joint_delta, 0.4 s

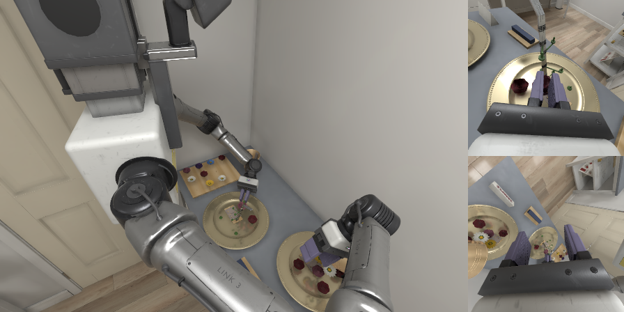R joints 94 58 -103 103 -65 105 -38, 414 -332 409, -58 2 -82, -81 11 58, 60. L joints 40 37 -84 81 132 -64 66, 349 101 123, -50 -79 -34, -84 54 -1, 12. Torso joints 671. Base. Camera 151 -542 975, 17 73 -66, 97 -23 0

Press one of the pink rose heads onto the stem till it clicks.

L516513487514511503503499 B500500500
